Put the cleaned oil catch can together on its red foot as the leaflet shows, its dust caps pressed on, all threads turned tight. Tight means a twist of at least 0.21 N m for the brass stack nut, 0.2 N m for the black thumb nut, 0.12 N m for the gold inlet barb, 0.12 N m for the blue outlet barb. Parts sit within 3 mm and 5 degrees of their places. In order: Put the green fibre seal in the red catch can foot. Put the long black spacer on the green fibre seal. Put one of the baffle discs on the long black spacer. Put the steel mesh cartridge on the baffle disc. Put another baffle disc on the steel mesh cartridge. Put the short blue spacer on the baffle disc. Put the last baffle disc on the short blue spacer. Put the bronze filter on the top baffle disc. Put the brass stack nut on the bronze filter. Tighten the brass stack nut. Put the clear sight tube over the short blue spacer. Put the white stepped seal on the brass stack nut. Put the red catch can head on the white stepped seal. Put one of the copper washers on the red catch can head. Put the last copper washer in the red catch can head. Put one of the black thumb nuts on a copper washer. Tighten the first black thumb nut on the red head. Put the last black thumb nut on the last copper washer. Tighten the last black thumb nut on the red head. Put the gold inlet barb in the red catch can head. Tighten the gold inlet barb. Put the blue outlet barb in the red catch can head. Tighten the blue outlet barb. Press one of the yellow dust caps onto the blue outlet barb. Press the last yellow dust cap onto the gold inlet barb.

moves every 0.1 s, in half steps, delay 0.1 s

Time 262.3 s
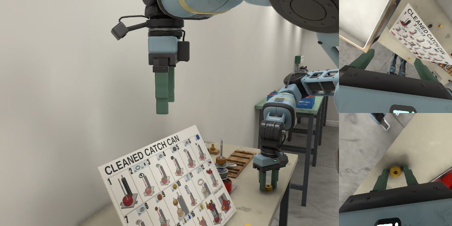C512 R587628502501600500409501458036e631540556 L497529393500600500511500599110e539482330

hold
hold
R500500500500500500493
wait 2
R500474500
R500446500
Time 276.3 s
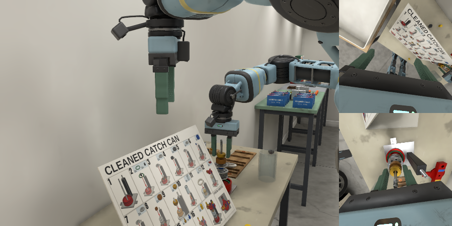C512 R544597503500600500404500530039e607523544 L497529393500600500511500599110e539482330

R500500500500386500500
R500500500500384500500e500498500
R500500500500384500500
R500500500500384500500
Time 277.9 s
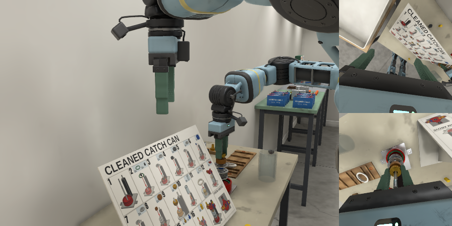C512 R544597503501600500432501427029e607525544 L497529393500600500511500599110e539482330

R499500501501616501500e500492500
R499500501501616501500
R500500500500616500500
R500500500500616500500
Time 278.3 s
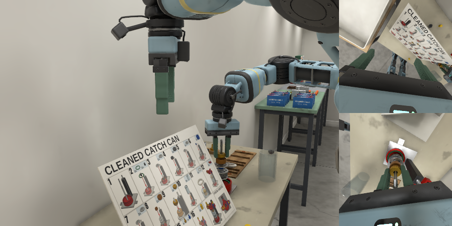C512 R544597503501600500400501503029e607524544 L497529393500600500511500599110e539482330

R500500500500616500500e501492499
R500500500500616500500
R500500500500616500500
R500498500500616500500
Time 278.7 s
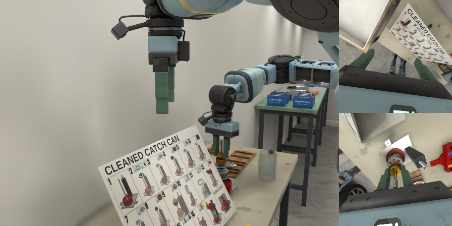C512 R544597503501600500437500577029e607523544 L497529393500600500511500599110e540482330

R500498500500616500500e500492500
R500498500500616500500
R500498500500616500500
R500498500500616500500
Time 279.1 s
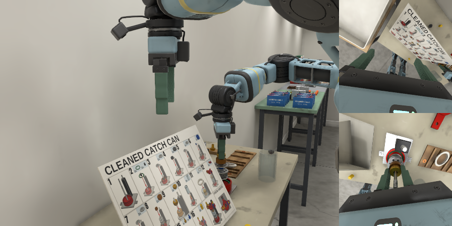C512 R544597503501600500516500599029e607522543 L497529393500600500511500599110e539482330

R500498500500620500500e499490499
R500498500500620500500
R500498500500620500500
R500498500500620500500
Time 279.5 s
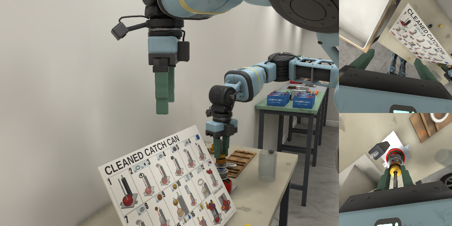C512 R544597503500600500586500550029e607521543 L497529393500600500511500599110e539482330

R500498500500622500500e499488496
R500498500500616500500
R500498500500608500500
R500498500500562500510
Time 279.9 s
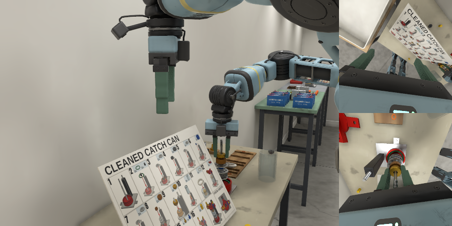C512 R544597503500600500597500476029e607519543 L497529393500600500512500599110e540482330

R500498500500496500500
R500500500500438500500
R500502500500402500500
R500502500500384500500
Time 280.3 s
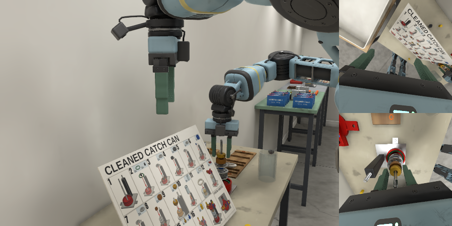C512 R544597503500600500598500479039e607520543 L497529393500600500511500599110e539482330

R500500500500380500500e500502500
R500500500500380500500
R500498500501378501500
R501502499500378500500
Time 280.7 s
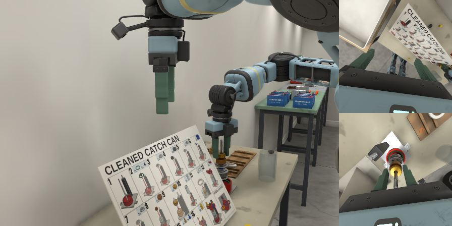C512 R544597503500600500578500562039e607521543 L497529393500600500512500599110e539482330

R500500500500378500500
R500500500500380500500e500500500
R500500500500382500500
R500500500500384500500
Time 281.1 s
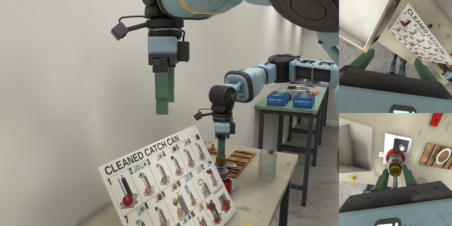C512 R544597503501600500512500599039e607522544 L497529393500600500511500599110e539482330

R501500501500386500500
R500500500501384501500
R500500500500382500500e500500500
R500500500500384500500
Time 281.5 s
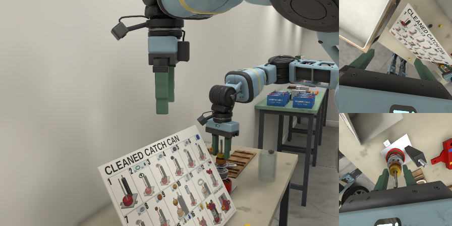C512 R544597503500600500425500566039e607524544 L497529393500600500511500599110e539482330

R500498500500386500500
R500500500500384500500
R500500500500384500500
R500500500500386500500e500498500
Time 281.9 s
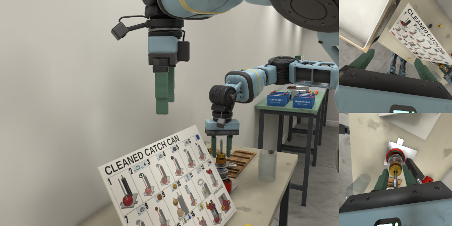C512 R544597503500600500401500488039e608524544 L497529393500600500511500599110e539482330

R500500500500384500500
R500500500500384500500
R500502500501384499500
R499500501501386499500
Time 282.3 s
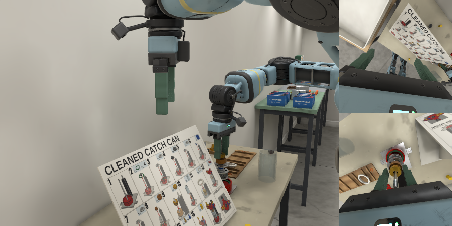C512 R544597503500600500444500417039e608525544 L497529393500600500511500599110e539482330

R500500500500400500500
R500500500500422500500e501496501
R500500500500452500500
hold
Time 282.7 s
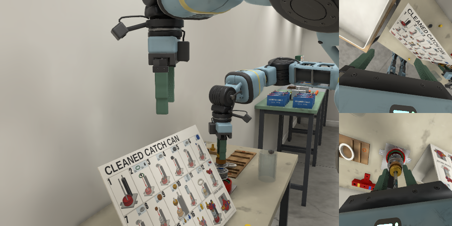C512 R544597503501600500507500400039e608525544 L497529393500600500511500599110e539482330

hold
hold
R500500500500520500482
R500500500500544500500
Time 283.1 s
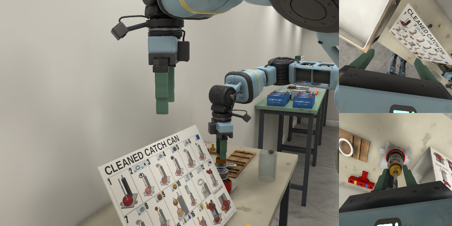C512 R544597503501600500509500400039e607525544 L497529393500600500512500599110e539482330

R500500500500574500500
R500500500500598500500
R500500500500610500500e500494500
R500500500500612500500
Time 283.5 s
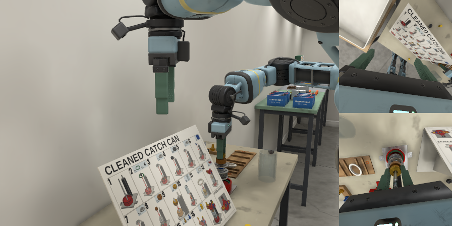C512 R544597503501600500452500412028e607525544 L497529393500600500511500599110e539482330

R500500500500612500490
R500500500500612500500
R500500500500614500500e500492500
R500500500501614501500
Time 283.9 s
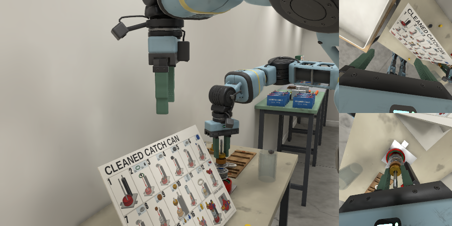C512 R544597503501600500403501476028e607525544 L497529393500600500511500599110e539482330

R500500500501614501500
R500500500500610500500
R500500500500592500500
R500500500500572500500
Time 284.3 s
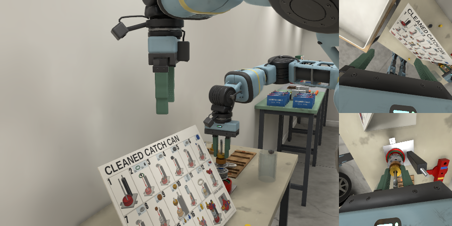C512 R544597503501600500415500553028e607524544 L497529393500600500511500599110e539482330

R500500500500564500500e501492499
R500500500500562500500
R500500500500562500500
R500500500500562500500
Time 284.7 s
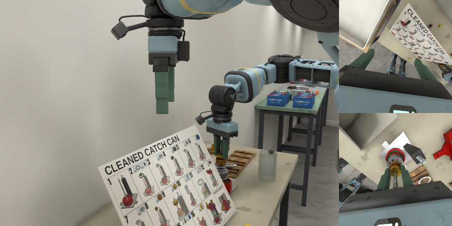C512 R544597503501600500449500586028e607523544 L497529393500600500511500599110e539482330

R500500500501560501500
R500500500501560501500
R500500500500560500500
R500500500500562500500
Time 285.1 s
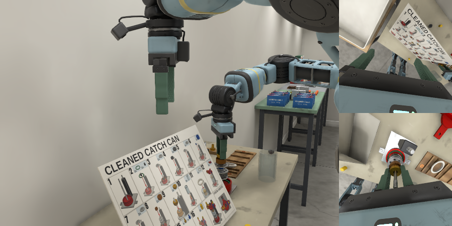C512 R544597503501600500492500600028e607523544 L497529393500600500511500599110e539482330

R500500500500562500500e499492499
R500500500500562500500
R500500500500560500500
R500500500500560500500
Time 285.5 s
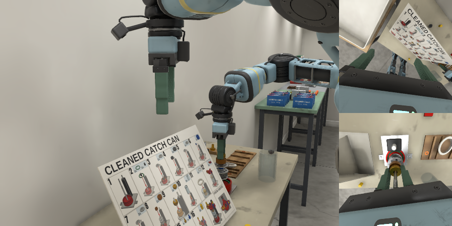C512 R544597503501600500537500593028e607522543 L497529393500600500511500599110e539482330

R500500500500562500500
R500500500500562500500
R500500500500562500500
R500500500500560500500
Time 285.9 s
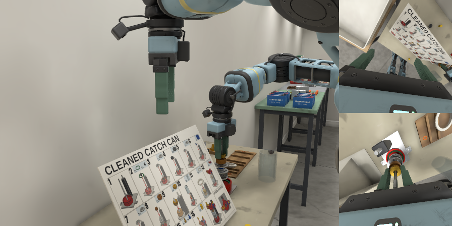C512 R544597503501600500574500567028e607522543 L497529393500600500512500599110e539482330

R500500500500560500500e499490499
R500500500500560500500
R500500500500478500500
hold
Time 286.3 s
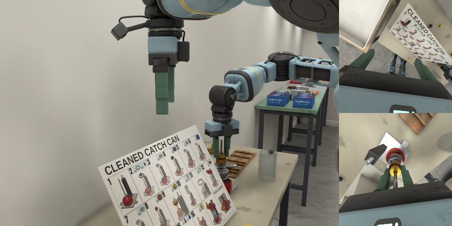C512 R544597503500600500593500536030e607520543 L497529393500600500511500599110e539482330

hold
hold
hold
R500500500500518500500
R500500500500538500500
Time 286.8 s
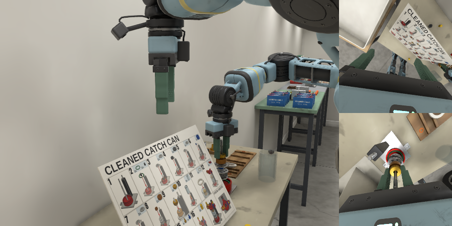C512 R544597503501600500584500554028e607521543 L497529393500600500512500599110e539482330

R500500500500548500500
R500500500500544500500
R500500500500528500500
hold
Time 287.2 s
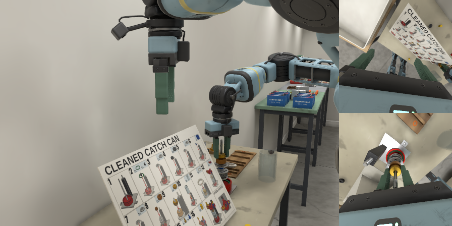C512 R544597503500600500595500532029e607521543 L497529393500600500511500599110e539482330

hold
R500500500500526500500
R500500500500548500500
R500500500500538500500
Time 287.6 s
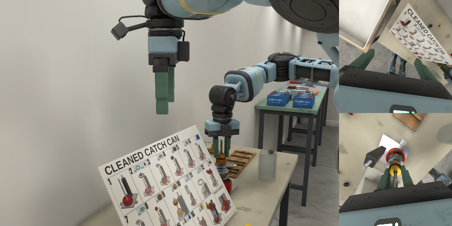C512 R544597503500600500598500518029e607521543 L497529393500600500511500599110e539482330

hold
hold
hold
R500500500500502500513
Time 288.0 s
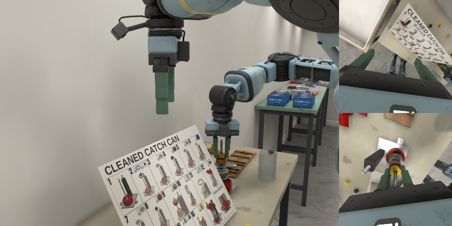C512 R544597503500600500600500502028e607521543 L497529393500600500511500599110e539482330

hold
hold
hold
hold
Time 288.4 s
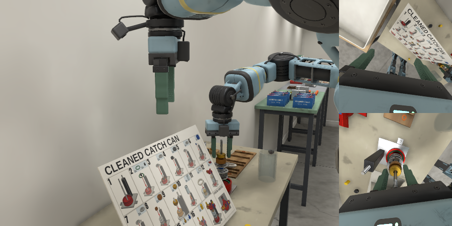C512 R544597503500600500600500501041e607521543 L497529393500600500512500599110e539482330

hold
R501482518
R507466537500500500508
R538466549500498500500
R572478550500494500514
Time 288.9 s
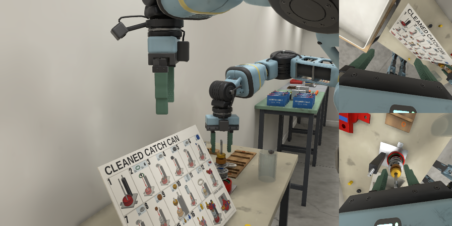C512 R545593508500600500600500501049e609519545 L497529393500600500511500599110e539482330

R599492547500490500500
R611502538500490500511
R614510533501490499500
R614510533501490499509e609504531
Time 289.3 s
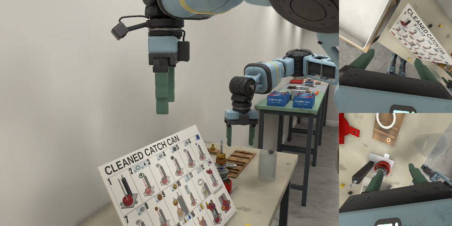C512 R567591517500600500600500508070e628518555 L497529393500600500512500599110e539482330

R612510531499490499500e614508524
R605510530499490499503e613514517
R579520522
R542522512501496499500
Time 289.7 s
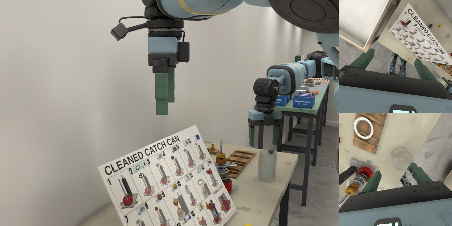C512 R590594524500600500599500515082e653520561 L497529393500600500511500599110e539482330

R515518505
hold
hold
R500500500
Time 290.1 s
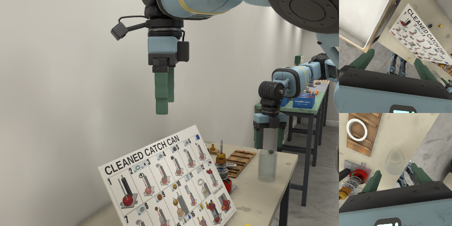C512 R593597525501600500599499516082e658522561 L497529393500600500511500599110e539482330

R500502500
R500516500
R500530500
R500536500499500501500
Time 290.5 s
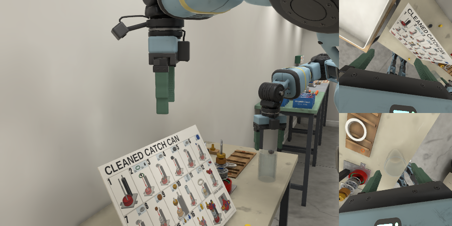C512 R593598525501600500599499516082e658523561 L497529393500600500512500599110e539482330

R500534500
R500530500
R500526500
R500516500
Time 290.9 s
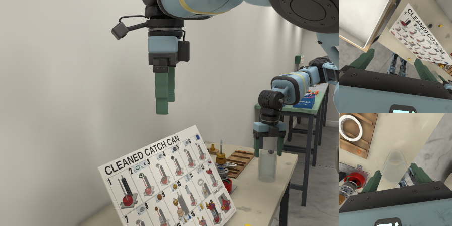C512 R593606525500600500599500516082e657526561 L497529393500600500512500599110e539482330

hold
hold
R500500500500500500480
hold
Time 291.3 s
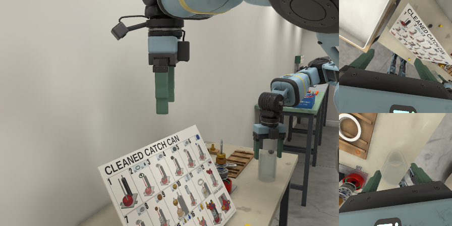C512 R593607525500600500599500516081e656527561 L497529393500600500512500599110e539482330

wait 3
R500500500500500500494
hold
hold
R500474500
R497444497e506474497
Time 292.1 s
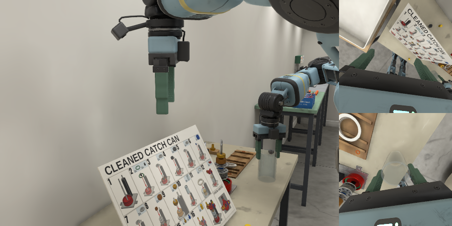C512 R593607525501600500599499516067e656527562 L497529393500600500511500599110e539482330

R479418490e489460497
R457404480
R436404473
R422408467
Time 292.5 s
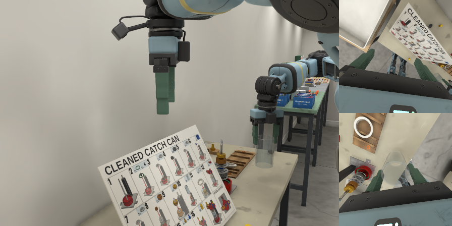C512 R587589522500600500599500516067e654520561 L498529393500600500511500599110e539482330

R418416462
R418416462
R418414462e420448462
R416414464
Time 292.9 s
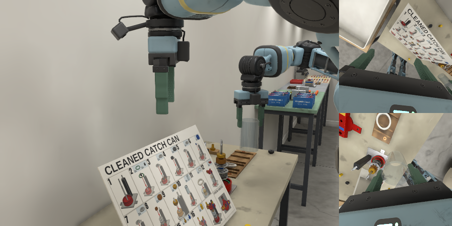C512 R569571514501600500599499516067e637510556 L497529393500600500511500599110e539482330

R416414464
R419424464
R420442465
R429476468
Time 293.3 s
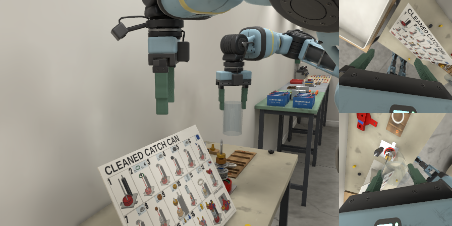C512 R552553506501600500599499516067e621500547 L497529393500600500511500599110e539482330

R457532480
R485576495
R500596503
R503594503e493536510
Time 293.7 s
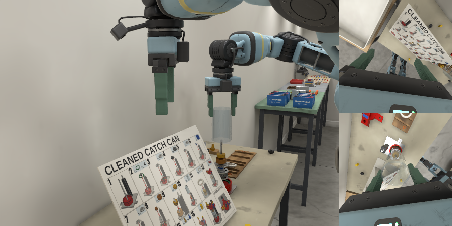C512 R544559503501600500599499516067e611503541 L497529393500600500511500599110e539482330

R501592501
R501592499
R500590500
R500588500
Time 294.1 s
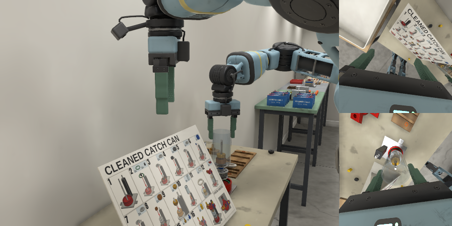C512 R544582503500600500599500516067e609511543 L497529393500600500511500599110e539482330

R500574500
R500558500
R500530500
hold
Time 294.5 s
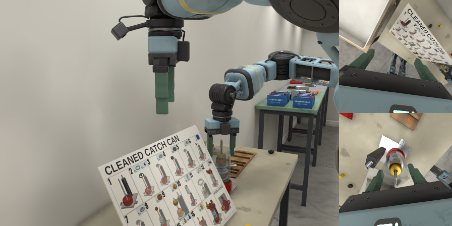C512 R544597503500600500599500516067e607520543 L497529393500600500511500599110e539482330

hold
R500502500
R500506500
R499512499
R499514499
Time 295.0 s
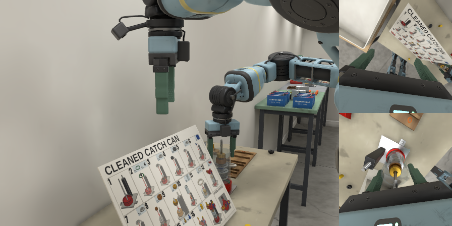C512 R544598503500600500599500516067e607521543 L497529393500600500511500599110e539482330

R500510500
hold
hold
R500500500500500500515
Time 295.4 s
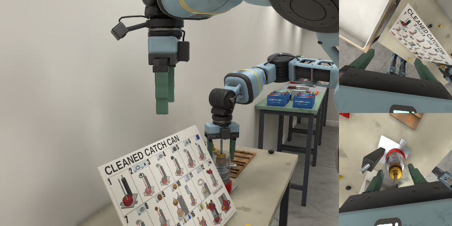C512 R544600503500600500599500516067e606522543 L497529393500600500511500599110e539482330

hold
hold
hold
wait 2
R500478500
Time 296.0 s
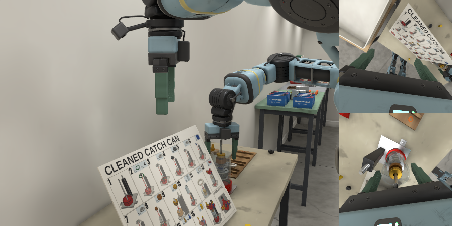C512 R544600503500600500599500516082e606522543 L497529393500600500511500599110e539482330

R501452501
R503424509500504500500e515456505
R509418521499510499500e527454511
R520452553493524498500
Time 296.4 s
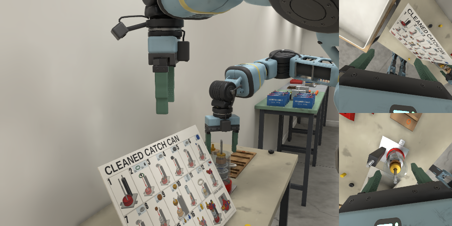C512 R544591504500600500599500515082e608517544 L497529393500600500511500599110e539482330

R530502581490538498500
R535536599487544498500
R533542599489544500497
R533546596489544500500
